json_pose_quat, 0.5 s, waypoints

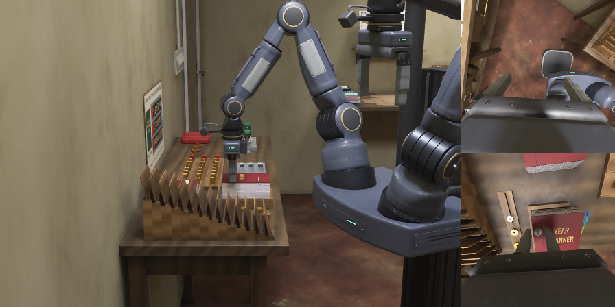R 352 -337 96, 0 0 -100, -40 -92 0, 28. L 303 326 443, 0 0 -100, 0 -100 0, 110. Base. Camera 981 1258 619, -35 -90 -25, -93 37 -1
{"right": {"position": [0.352, -0.337, 0.096], "rotation": [0.001, -0.979, 0.203, 0.001], "gripper": 0.028}, "left": {"position": [0.303, 0.326, 0.443], "rotation": [0.000, 1.000, 0.000, -0.001], "gripper": 0.110}, "base": [0.000, 0.000, 0.000]}

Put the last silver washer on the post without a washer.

{"right": {"position": [0.362, -0.320, 0.115]}, "left": {"position": [0.302, 0.326, 0.444]}}
